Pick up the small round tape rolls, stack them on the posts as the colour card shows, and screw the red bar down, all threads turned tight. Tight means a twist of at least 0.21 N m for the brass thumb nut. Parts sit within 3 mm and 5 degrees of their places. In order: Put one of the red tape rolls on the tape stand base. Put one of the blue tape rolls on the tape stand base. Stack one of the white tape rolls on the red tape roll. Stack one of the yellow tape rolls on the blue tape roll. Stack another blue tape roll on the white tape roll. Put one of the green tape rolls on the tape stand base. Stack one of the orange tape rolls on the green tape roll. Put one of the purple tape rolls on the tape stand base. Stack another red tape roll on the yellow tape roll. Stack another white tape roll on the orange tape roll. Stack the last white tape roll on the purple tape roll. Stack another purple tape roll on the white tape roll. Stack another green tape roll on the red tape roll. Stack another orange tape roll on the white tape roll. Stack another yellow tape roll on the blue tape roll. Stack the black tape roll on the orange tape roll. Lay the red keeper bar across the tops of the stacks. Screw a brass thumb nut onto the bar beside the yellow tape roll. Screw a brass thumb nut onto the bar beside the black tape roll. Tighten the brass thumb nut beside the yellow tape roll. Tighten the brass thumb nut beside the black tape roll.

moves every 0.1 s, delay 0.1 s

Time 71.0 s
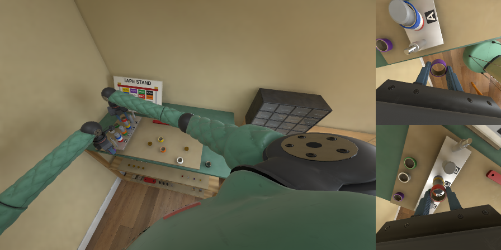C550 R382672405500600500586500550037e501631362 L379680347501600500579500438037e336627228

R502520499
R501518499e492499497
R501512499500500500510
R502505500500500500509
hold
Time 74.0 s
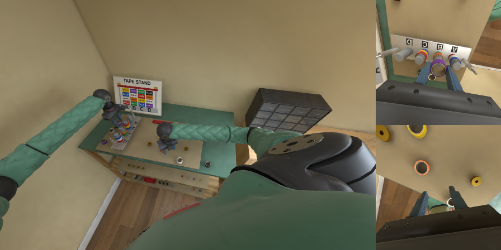C550 R473684346500600500586500550052e600644349 L381663393500600500471500404037e343608273

R528504481 L502499523501519500500
R521503485e518492496 L501500523501518500500
R512501490 L501499523501518500500
R505500496 L502499522501518500500
L502499523500518500500
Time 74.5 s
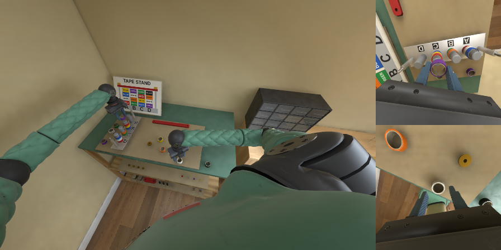C550 R484686339500600500586500550052e610641346 L382663406501600500441500419037e349604284

L502498522500517501500
L502498520501516501500
L501498517501514500500
L500498513501512500500
L501498510500509500500
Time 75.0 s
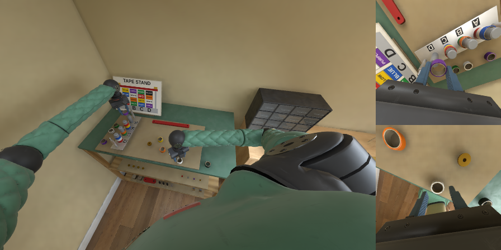C550 R485686339500600500586500550052e610641346 L383663417500600500420500440037e356600293

L500498505500505500500
hold
L500499499
hold
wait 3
R498499498 L499498498
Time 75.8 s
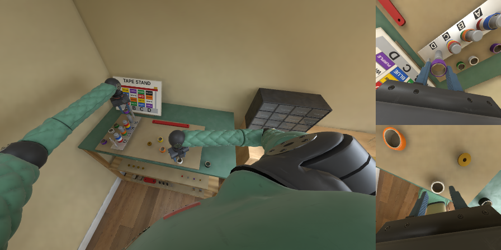C550 R484686339500600500586500551052e610641346 L383663419500600500416500446037e357600295

hold
R499499498 L499498497
hold
hold
L500510499e510502508
